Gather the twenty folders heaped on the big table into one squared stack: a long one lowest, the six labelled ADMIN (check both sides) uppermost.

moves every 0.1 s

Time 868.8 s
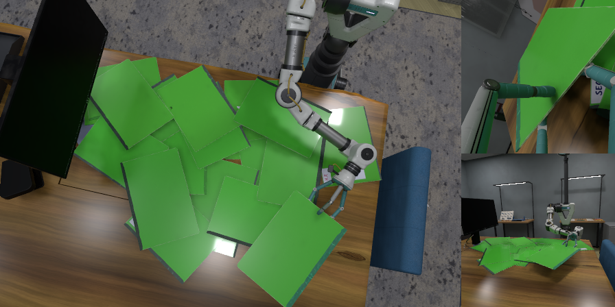C576 R588825268442521421512598517062t500522682i534530699m466529700e561807384

B528531517
B523527515
B519523512
B515517509
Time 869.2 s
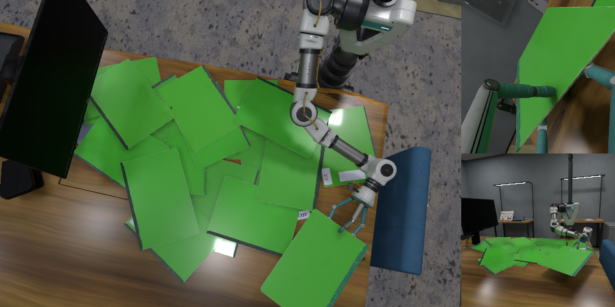C576 R606826253446521419511598518062t500522682i534530699m466529700e574807368

B511512507
B506507504
hold
hold
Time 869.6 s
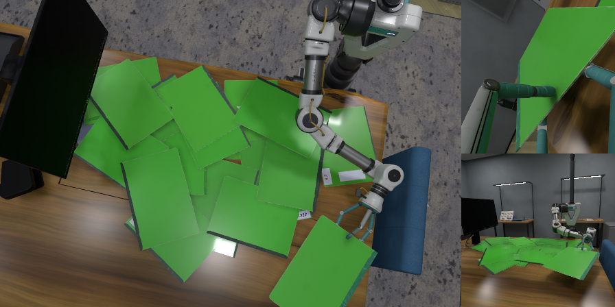C576 R611826248447521418511598518062t500522682i534530699m466529700e577807363

hold
hold
hold
hold
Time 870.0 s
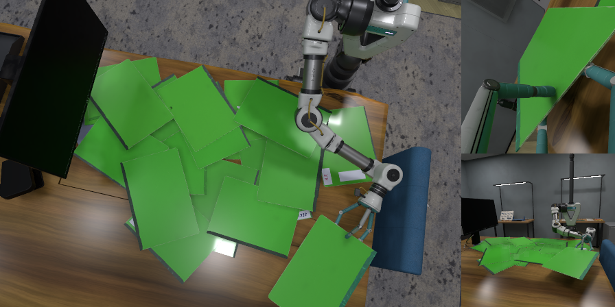C576 R610826249447521418511598518062t500522682i534530699m466529700e577807363

R502513502500499500500
R503526502501497500500
R504538503501496499500
R504541503501496499500
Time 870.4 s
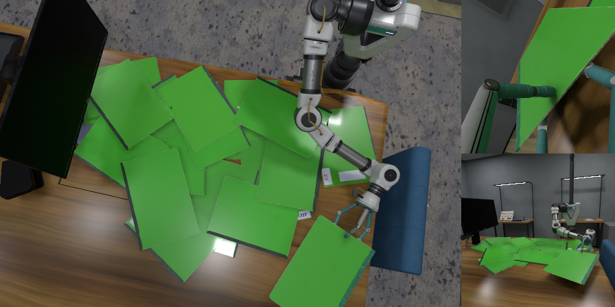C576 R611832249449522417511597519062t500522682i534530699m466529700e577810365

R504537503
R503529502501498500500
R502518501
hold
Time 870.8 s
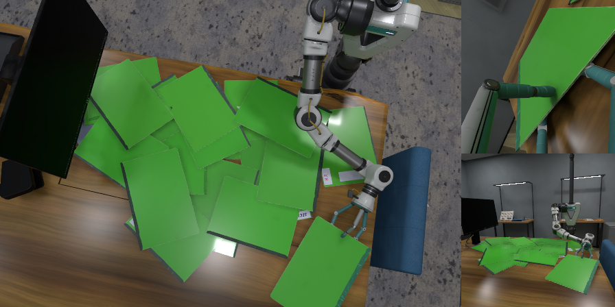C576 R612843249451524416512597521062t500522682i534530699m466529700e578813367

hold
hold
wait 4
R500499501
hold
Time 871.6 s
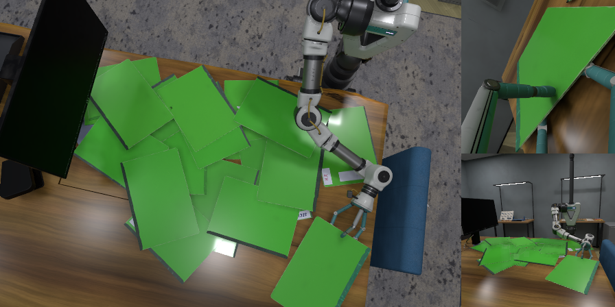C576 R612844249451524416512597521062t500522682i534530699m466529700e578814367

hold
hold
hold
Rt500481510i507504500m493504500
Ri511506500m489506500
